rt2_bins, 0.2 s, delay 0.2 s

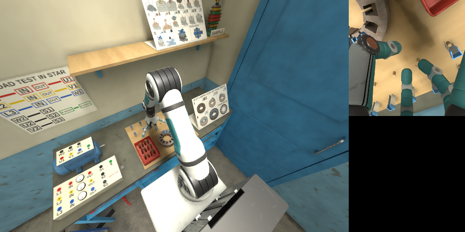R 571 -34 109, -1 0 -100, 100 1 -1, 35, tips 0 -26 146, 110 -36 132, 15 21 147, -15 20 146, -110 -35 132. Base. Camera 8 143 885, 55 -37 -75, -56 -83 0

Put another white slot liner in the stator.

0 148 148 121 127 126 126 198 128 128 128 128 128 128 128 128 128 128 128 128 128 128 128 128 128 128
